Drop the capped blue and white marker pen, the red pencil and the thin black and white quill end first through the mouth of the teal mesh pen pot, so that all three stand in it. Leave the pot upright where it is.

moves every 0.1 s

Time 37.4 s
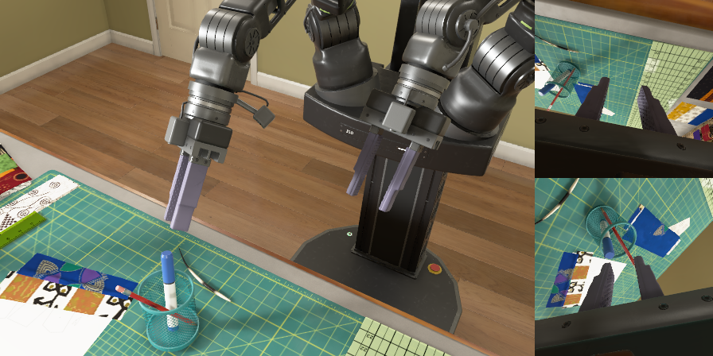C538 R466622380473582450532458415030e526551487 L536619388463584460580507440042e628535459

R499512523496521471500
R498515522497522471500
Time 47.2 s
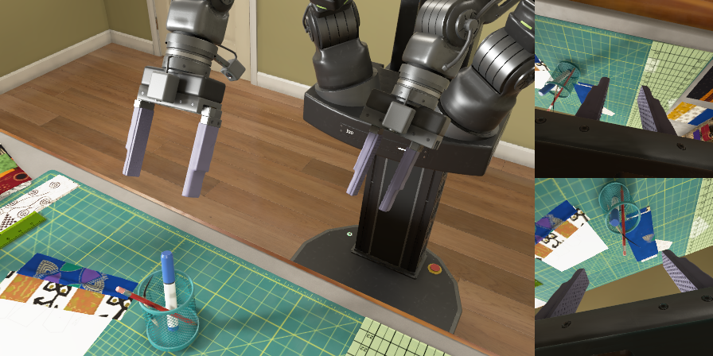C538 R462606383476581446581486443108e522547492 L536619388463584460580507440042e628535459

hold
hold
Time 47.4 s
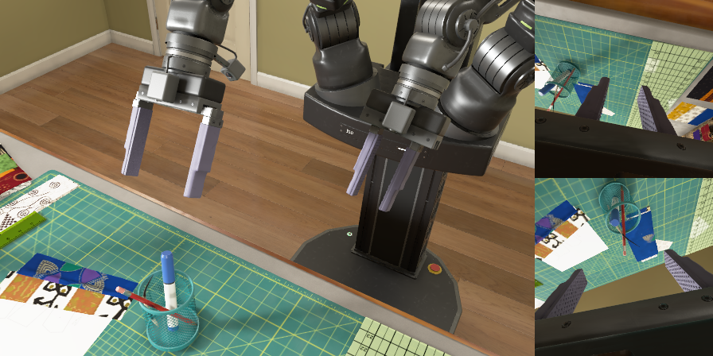C538 R462607382476581446581486443110e522547492 L536619388463584460580507440042e628535459

hold
hold
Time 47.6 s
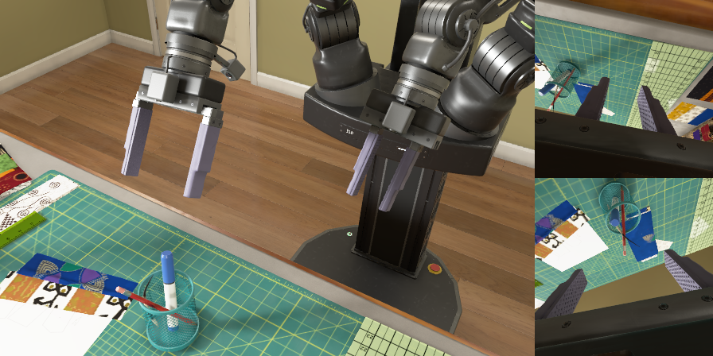C538 R462607382476581446581486443110e522547492 L536619388463584460580507440042e628535459

hold
hold
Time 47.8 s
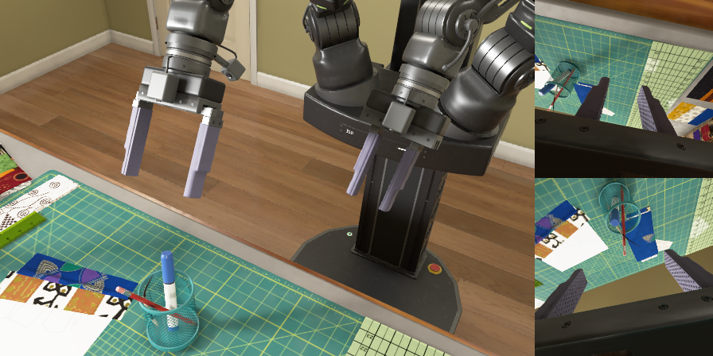C538 R462607382476581446581486443110e522547492 L536619388463584460580507440042e628535459

hold
hold
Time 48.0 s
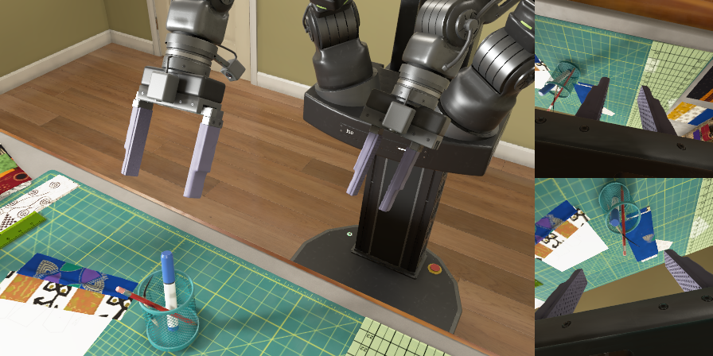C538 R462607382476581446581486443110e522547492 L536619388463584460580507440042e628535459

done
